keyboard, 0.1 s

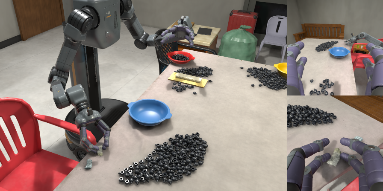R -172 813 856, 45 57 -69, -84 0 -55, 26, tips 22 -23 176, 22 22 175, -22 23 176, -22 -22 176. L 207 567 1498, -28 7 -96, -96 2 28, 151, tips 22 88 176, 22 -88 176, -22 -88 176, -22 88 176. Camera 846, 1 54 84, 100 -2 0

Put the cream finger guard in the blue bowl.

R> f1 w1 x1 thumb 0 2 0 index 0 -2 0 middle 0 -2 1 ring 0 2 0
